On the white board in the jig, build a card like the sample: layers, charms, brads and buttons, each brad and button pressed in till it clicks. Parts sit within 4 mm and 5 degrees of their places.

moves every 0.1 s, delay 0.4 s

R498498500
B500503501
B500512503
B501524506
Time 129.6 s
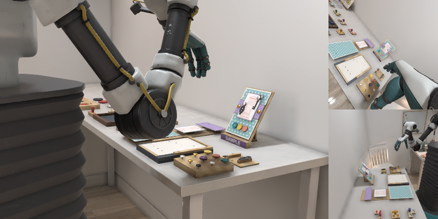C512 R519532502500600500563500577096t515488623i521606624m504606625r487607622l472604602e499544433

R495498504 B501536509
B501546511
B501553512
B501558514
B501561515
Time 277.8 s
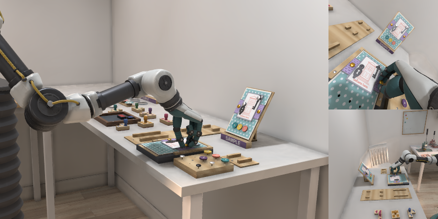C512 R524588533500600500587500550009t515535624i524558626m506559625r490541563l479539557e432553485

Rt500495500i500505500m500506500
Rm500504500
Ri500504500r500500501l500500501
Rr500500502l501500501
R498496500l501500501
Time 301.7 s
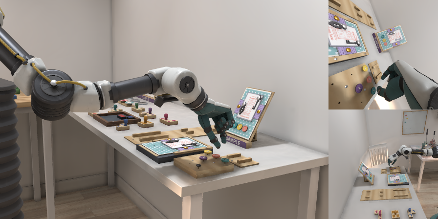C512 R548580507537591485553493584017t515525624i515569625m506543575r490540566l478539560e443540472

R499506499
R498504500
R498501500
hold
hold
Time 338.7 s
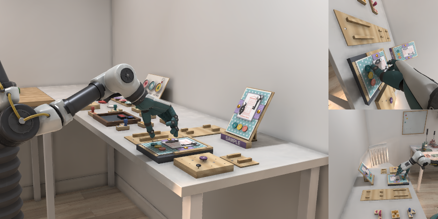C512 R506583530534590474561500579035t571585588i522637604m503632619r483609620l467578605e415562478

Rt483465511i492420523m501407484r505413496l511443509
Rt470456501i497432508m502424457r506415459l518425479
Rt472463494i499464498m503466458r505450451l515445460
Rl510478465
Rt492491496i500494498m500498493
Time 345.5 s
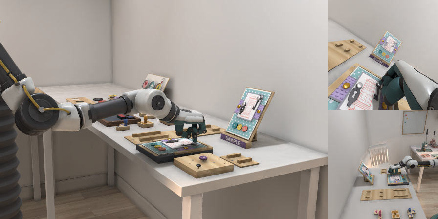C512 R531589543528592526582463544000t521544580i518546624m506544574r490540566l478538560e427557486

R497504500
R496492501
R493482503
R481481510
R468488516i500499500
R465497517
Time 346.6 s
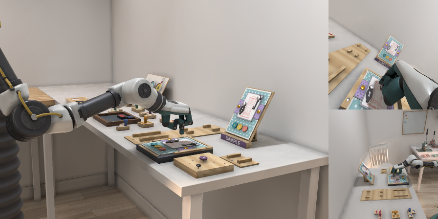C512 R518584550526594524583466544000t521544580i517549625m506544574r490540566l478538560e419562486

R499508501
R498510500
R498514500
R499517500
R499520500
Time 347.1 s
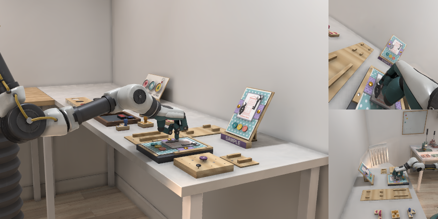C512 R517588551526593524583465544000t521544581i517548624m506544574r490540566l478538560e416563487

R499523500
hold
R498524500
hold
hold
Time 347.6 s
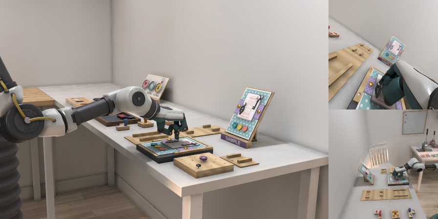C512 R517588551529592526582462544000t521544581i517547624m506544574r490540566l478538560e416563487

R498516500i500501500
R498507500
R498496501
R497485502i500498500
R489482508i500499500
R482488512i500498500
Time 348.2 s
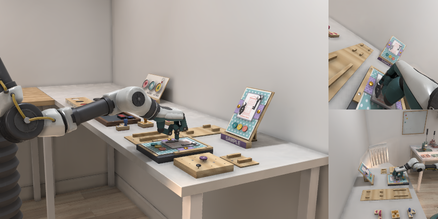C512 R517588550527593525582464544000t521544581i517549625m506544574r490540566l478538560e416563487

R483500511i500500501
R490507506
R496511502
R499511500i500499500
R500509500i500498500
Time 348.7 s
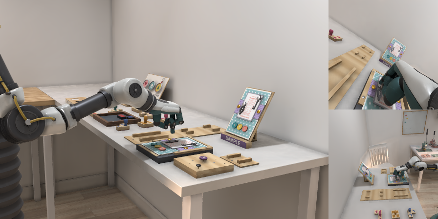C512 R511584554526594524583466544000t521544581i517547624m506544574r490540566l478538560e413564489

R499508500i500499500
R498508500i500501500
R498512500
R499515500
R499517500
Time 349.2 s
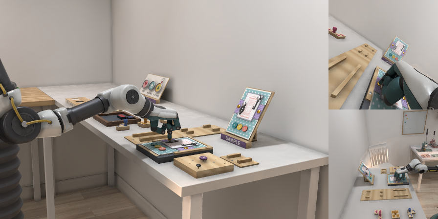C512 R511589554526593524583465544000t521544581i517547624m506544574r490540566l478538560e412565490

R498520500
R498523500
hold
hold
R498514500
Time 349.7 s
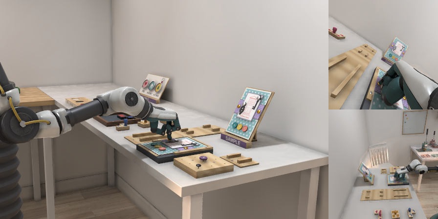C512 R511589555528593526582463544000t521544581i518546624m506544574r490540566l478538560e411565490

R498506500
R498494499i500502501
R496483497
R487481488i499504501
R477487478i500501500
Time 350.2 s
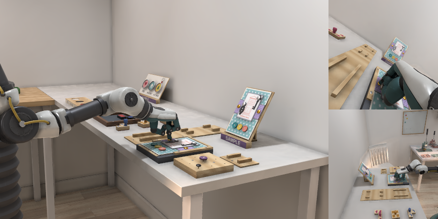C512 R511589555527593525582464544000t521544581i517547624m506544574r490540566l478538560e412565490

R472495471
R474498472
R482504481i499502501
R490508490i499502501
R496510497
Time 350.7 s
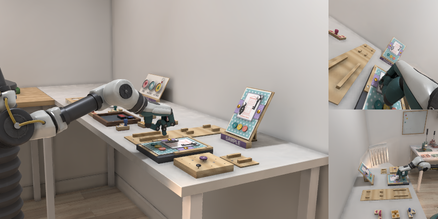C512 R504584546526594524583466544000t521544580i518546624m506544574r490540566l478538560e408565478

R498511500
R499510501
R500508500
R500509500
R499512500
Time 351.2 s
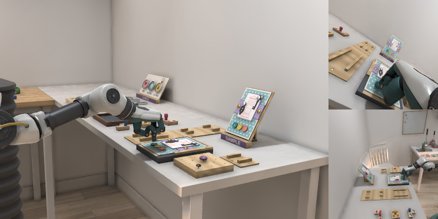C512 R499588540526594524583466544000t521544581i517547624m506544574r490540566l478538560e403564469

R499516500
R500518500i500502501
R500518500
hold
hold
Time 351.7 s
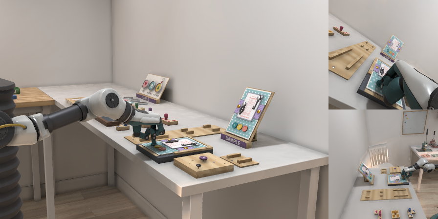C512 R498589541528593525582464544000t521544581i517547624m506544574r490540566l478538560e403564470

R500509500
R500501499
R503491496
R505483492i499501500
R507485488
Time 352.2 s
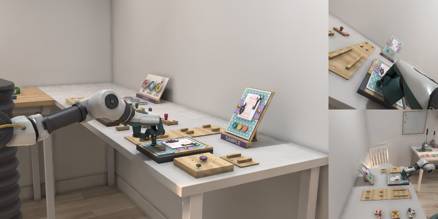C512 R498589540527593525582464544000t521544581i517548625m506544574r490540566l478538560e403564470

R507496486i500499500
R504506490i500499500
R501510497
R500510501
R500509501
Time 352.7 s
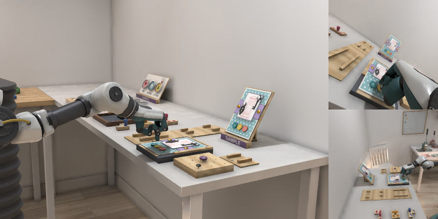C512 R502586536526594524583466544000t521544581i517549625m506544574r490540566l478538560e408560463

R499508501
R499512500
R499515500
R499517500
R499518500
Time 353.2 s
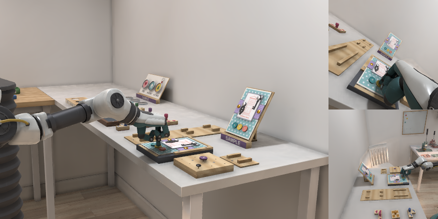C512 R502589535527593525583465544000t521544581i517548625m506544574r490540566l478538560e407561463

hold
hold
R500509500
R500500500
R502490497
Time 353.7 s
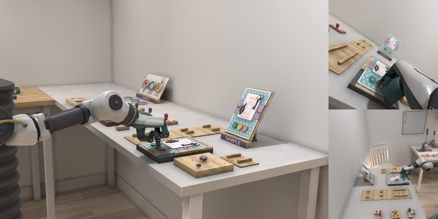C512 R502590535528593525582463544000t521544581i517548625m506544574r490540566l478538560e406561463

R504482492
R506485487
R506497485
R504507490
R501510497
R500511501
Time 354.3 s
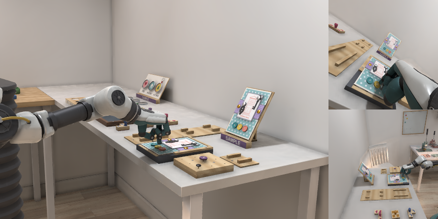C512 R504586532526594524583466544000t521544581i517548625m506544574r490540566l478538560e410557457

R500508501
R499508500
R499512500
R500515500i500501500
R500518500
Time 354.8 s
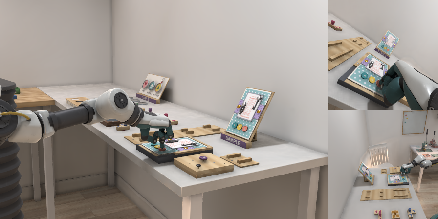C512 R505589529526593524583465544000t521544581i517547624m506544574r490540566l478538560e410556456

R500518500
hold
hold
R499509499
R499499499
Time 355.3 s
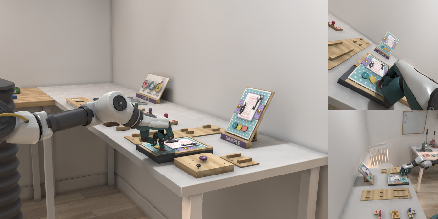C512 R505590529528593525582463544000t521544580i517546624m506544574r490540566l478538560e410557457

R500487500i499503501
R499474501
R495464500498500498500i500502501
R491461500497501496500
R488460499496501495500
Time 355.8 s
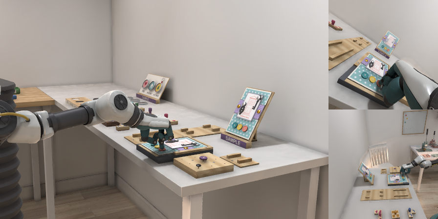C512 R506588529526594524583466544000t521544581i517546624m506544574r490540566l478538560e411555455

R487461500495501494500
R488464500495501494500
R489469500496502495500
R491474500496501496500
R493479500497501496500
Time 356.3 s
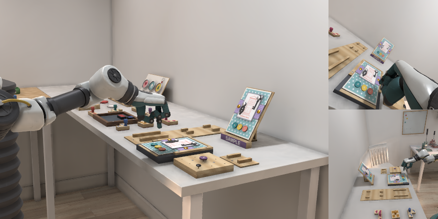C512 R502569528533593519581462545000t521544581i518548625m506544574r490540566l478538560e415548447

R495485501498501497500
R496489501498500498500
hold
hold
R499499501
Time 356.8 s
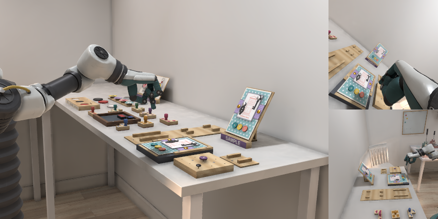C512 R498557527540591513579459545000t521544581i518548625m506544574r490540566l478538560e418543443

hold
hold
hold
hold
hold
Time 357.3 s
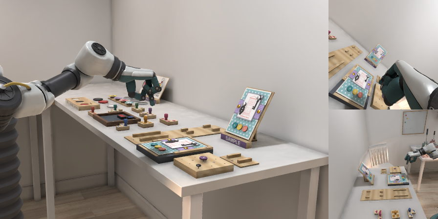C512 R497555526541591512578459546000t521544581i518548625m506544574r490540566l478538560e419541442

R500500503
hold
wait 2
Rt500500502i499503501m500499501
Rt499498518i499517504m500500512r500499505l500500501
Rt496481538i500537504m499514535r499501525l501498514
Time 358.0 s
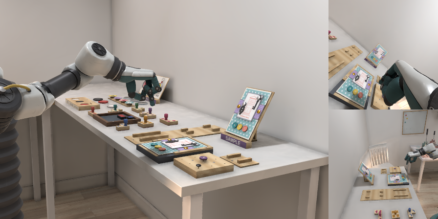C512 R498556527541591512579459546000t521544581i518548625m506544574r490540566l478538560e418543443

Rt495458541i502544501m498537547r498527550l499510538
Rt495448524i505540496m498558537r498554549l494543546
Rt498462506i504524495m499544516r499563528l493563528
Rt499480498m500527502r499538507l496554504
Rm500512499r500517499l500524495
Rr500507499l501508496
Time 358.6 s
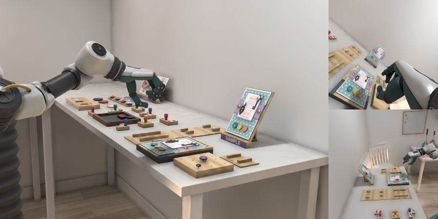C512 R498556527541591512578459546063t516507626i519593628m504577623r488563616l476548599e418543443

Rm500503500l500504498
Rl499504498
hold
hold
hold
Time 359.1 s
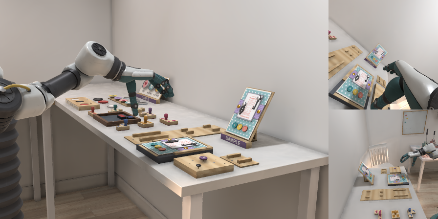C512 R497556527541591512578459546096t515488623i521602626m504606625r488606622l473602603e418543443

hold
hold
hold
hold
hold
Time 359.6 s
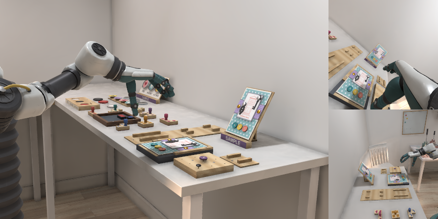C512 R498556527541591512578459546096t515488623i521602626m504606625r488606622l472604602e418543443

hold
hold
hold
hold
hold
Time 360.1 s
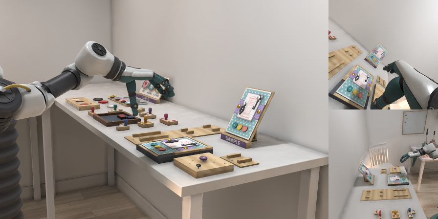C512 R497556527541591512578459546096t515488623i521602626m504606625r488606622l472604602e418543443

done
